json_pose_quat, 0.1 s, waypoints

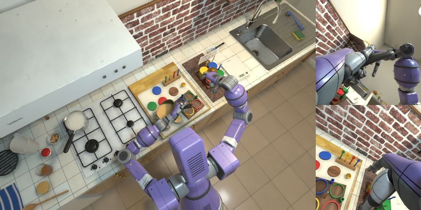R 480 -398 328, 7 -1 -100, 99 -8 7, 96, tips 15 -12 123, 24 101 126, 6 107 125, -10 40 66. L 397 -226 303, -46 -89 -2, -79 42 -45, 0, tips 66 -95 79, 22 -41 65, 5 -37 60, -12 -43 60. Base. Camera 114 193 1411, 34 -20 -92, -51 -86 1
{"right": {"position": [0.480, -0.398, 0.328], "rotation": [0.027, 0.735, 0.677, 0.023], "gripper": 0.096, "thumb": [0.015, -0.012, 0.123], "index": [0.024, 0.101, 0.126], "middle": [0.006, 0.107, 0.125], "ring": [-0.010, 0.040, 0.066]}, "left": {"position": [0.397, -0.226, 0.303], "rotation": [0.500, 0.219, -0.679, 0.490], "gripper": 0.000, "thumb": [0.066, -0.095, 0.079], "index": [0.022, -0.041, 0.065], "middle": [0.005, -0.037, 0.060], "ring": [-0.012, -0.043, 0.060]}, "base": [0.000, 0.000, 0.000]}

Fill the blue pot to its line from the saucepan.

{"right": {"position": [0.479, -0.398, 0.329], "index": [0.024, 0.105, 0.125], "ring": [-0.010, 0.040, 0.065]}, "left": {"position": [0.398, -0.224, 0.307], "rotation": [0.491, 0.220, -0.690, 0.485], "thumb": [0.064, -0.096, 0.080], "index": [0.022, -0.042, 0.062], "middle": [0.005, -0.041, 0.055], "ring": [-0.013, -0.045, 0.056]}}
